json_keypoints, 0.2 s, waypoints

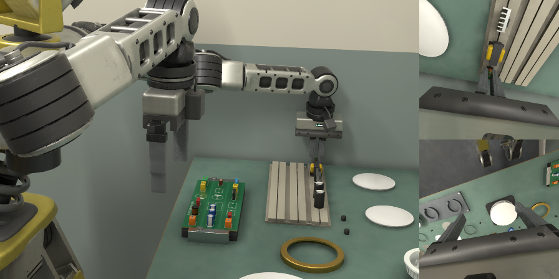R 313 -137 1070, 0 0 -100, 0 100 0, 110. L 502 569 832, -1 10 -99, -100 -8 0, 7. Base. Camera 527 -961 1411, -18 93 -33, 98 20 2
{"right": {"points": [312.7, -137.3, 1189.7, 312.6, -202.4, 1069.8, 312.6, -72.4, 1069.7]}, "left": {"points": [503.3, 556.7, 951.3, 488.6, 568.0, 832.0, 515.5, 570.2, 831.9]}, "base": [0.0, 0.0, 0.000]}

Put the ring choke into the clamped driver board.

{"left": {"points": [503.2, 556.6, 963.3, 492.1, 568.3, 843.9, 512.0, 569.9, 843.9]}}
